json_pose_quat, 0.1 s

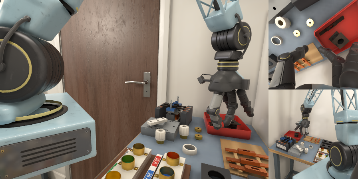R 612 -149 71, 2 0 -100, 100 -5 2, 31, tips 0 -28 176, 30 123 158, 0 26 178, -30 125 157. Camera 88 -397 264, 53 83 -17, 84 -54 0
{"arm": {"position": [0.612, -0.149, 0.071], "rotation": [0.009, 0.723, 0.691, 0.007], "gripper": 0.031, "thumb": [0.000, -0.028, 0.176], "index": [0.030, 0.123, 0.158], "middle": [0.000, 0.026, 0.178], "ring": [-0.030, 0.125, 0.157]}}

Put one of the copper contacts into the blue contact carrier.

{"arm": {"position": [0.605, -0.163, 0.069], "rotation": [0.008, 0.594, 0.805, 0.009], "index": [0.030, 0.125, 0.157], "middle": [0.000, 0.027, 0.178]}}
